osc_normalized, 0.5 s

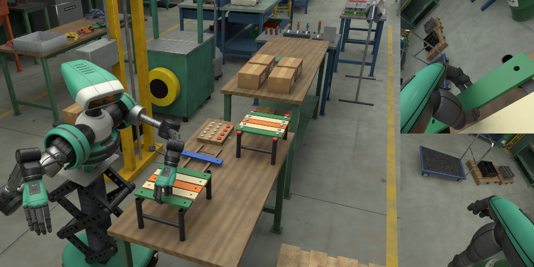R 285 -575 305, 0 1 -100, 70 -71 0, 96, tips 15 -12 123, 21 106 124, 4 106 125, -13 107 122, -28 104 102. L 505 -173 169, -1 -1 -100, -2 100 -1, 38, tips 16 -20 124, 24 -73 126, 6 -73 125, -10 -43 56, -22 -42 51. Base. Camera 1173 -1295 1179, -35 80 -48, 92 39 -2

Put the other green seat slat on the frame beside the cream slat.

[0.000, 0.000, 0.000, 0.000, 0.000, 0.000, -1.00, 0.000, 0.000, 0.000, 0.000, 0.000, 0.000, 0.000, 0.000, 0.000, 0.000, 0.000, 0.000, 0.000, 0.000, 0.000, -0.003, -0.008, -0.031, 0.000, 0.000, 0.000, 0.12, -0.015, 0.193, 0.052, 0.013, -0.115, 0.025, 0.002, -0.102, 0.032, 0.000, 0.000, 0.000, 0.000, 0.000, 0.000, 0.000, 0.000, 0.000]
